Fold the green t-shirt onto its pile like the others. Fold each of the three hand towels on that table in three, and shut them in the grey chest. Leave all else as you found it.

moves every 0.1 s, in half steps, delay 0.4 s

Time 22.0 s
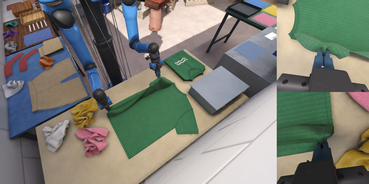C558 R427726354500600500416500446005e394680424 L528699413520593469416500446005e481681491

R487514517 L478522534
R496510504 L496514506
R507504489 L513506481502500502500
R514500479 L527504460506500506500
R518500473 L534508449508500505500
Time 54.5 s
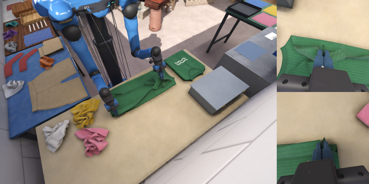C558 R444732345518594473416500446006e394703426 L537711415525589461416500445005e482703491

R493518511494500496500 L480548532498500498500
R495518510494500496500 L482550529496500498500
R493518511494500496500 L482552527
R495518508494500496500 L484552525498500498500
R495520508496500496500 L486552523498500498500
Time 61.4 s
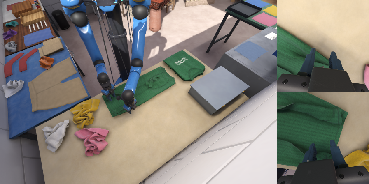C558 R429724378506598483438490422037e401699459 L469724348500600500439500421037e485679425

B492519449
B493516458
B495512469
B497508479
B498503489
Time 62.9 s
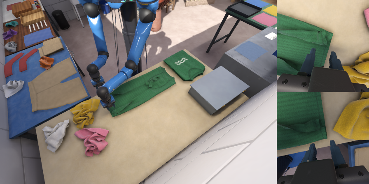C558 R407724397500598482416490447037e406699480 L434724355499600500416499446037e476679422

R508550499516500499500 L511550487502500496500
R506540500512500499500 L509540489
R504530500508500499500 L506528494502500498500
R502518500 L504516498
R500510500 L502508498
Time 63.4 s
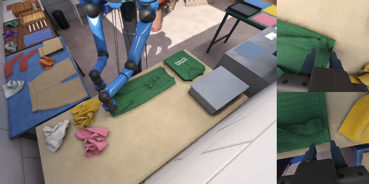C558 R408737396500600495416497446037e407698476 L437736352503600502416504446037e476676419

R500510500 L500510500
R500512500 L500512502
R500514500 L500514502500500500497
R500514500500500500497 L500514500498500500508
R500510500 L500512500
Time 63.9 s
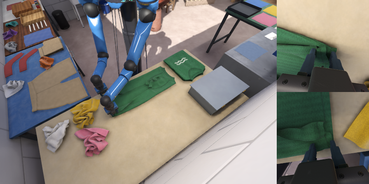C558 R409743396500600500416500446037e407697475 L438743351505600503416505446037e475674418

R500508500 L500510502
R500506502500500500509
L500504500
hold
hold
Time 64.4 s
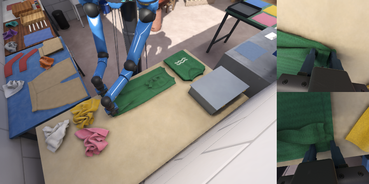C558 R409746396500600500416500446035e407697475 L438746351504600502416505446036e475674418

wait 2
R500504500500500500492 L500504502502500500492
R500504502500500500490 L502504502502500500490
R502504502502500500490 L504504502500500500490
R504504504 L504504504500500500490
R506504504 L504504504
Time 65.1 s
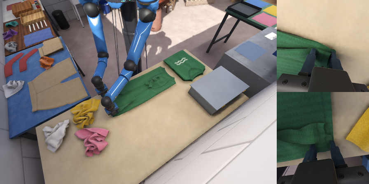C558 R409747396500600499416500446036e407698475 L438746351504600502416505446035e475674417

R504504504500500500490 L506504504500500500490
R504504504500500500490 L506504504500500500490
R506504506500500500490 L506504504
R506504506 L506504504502500500491
R504504504502498500490 L506504504502500500492
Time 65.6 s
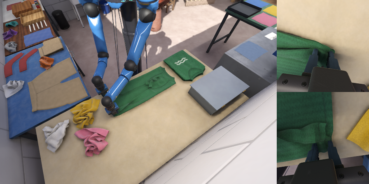C558 R410747396500600500416500446026e407698475 L438746351504600502416505446026e475675418

R504504504502500500492 L504504504
R504504504502500500494 L504504504500500500495
R504504504
L504504502
hold
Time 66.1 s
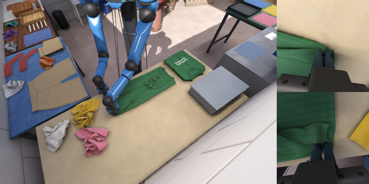C558 R411747397500600500416500446008e408698476 L440746352504600503416505446008e477677419

hold
hold
R500504502
hold
hold
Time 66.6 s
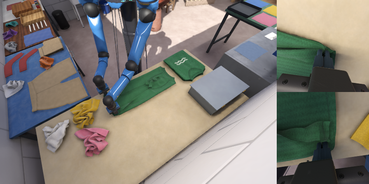C558 R412747397500600500416500446003e408698477 L440746353504600503416505446005e477678420

L498504500500500500510
L496504498500500500517
L496504496
L494504494500500500529
L492504495
L492502497
R500504502500500500500 L494502498
L494500496
L494488498502500502500
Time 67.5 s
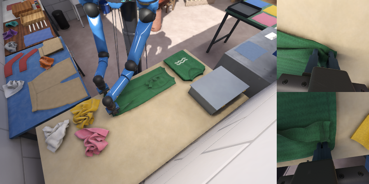C558 R412747397500600500416500446003e408698477 L439746352504600503416505446034e476676419

L494476502504500506500
L493472509507500512500
L487476515511500515500
L478486528517500517500
L471496536521500516500
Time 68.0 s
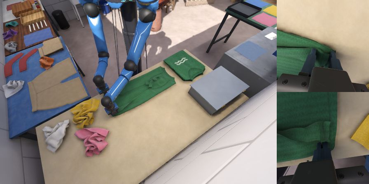C558 R412747397500600500416500446003e408698477 L437744351502600504416504446034e476675418

L473502536517500513500
L476502530513500509500
L487506519
L496508506502500502500
L500514500
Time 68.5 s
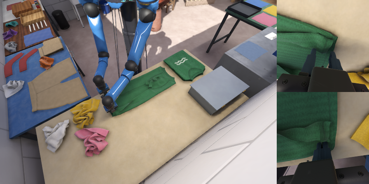C558 R412747397500600500416500446003e408698477 L432740359488598519416500446034e477676418

L500516498
L500518500
L500518500
L500514500
L500508498
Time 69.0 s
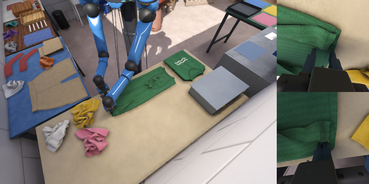C558 R412747397500600500416500446003e408698477 L430743361486597522416500446034e477676418

L500504498
hold
hold
L502504502500500500494
L502504502500500500490
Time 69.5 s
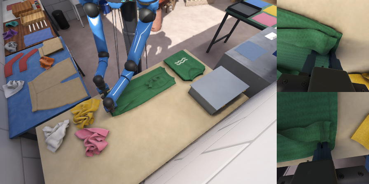C558 R412747398500600499416500446003e408698477 L430746361486597522416500446034e476674417

L504504504
L506504504500500500490
L506504504500500500490
L504504504502500500490
L504504504502500500493
L506504504500500500493
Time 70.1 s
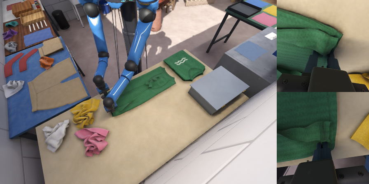C558 R412747397500600499416500446003e408698477 L430746362486597521416500446024e477675418

L506504506
L506504506
L506504504
L506504504
hold
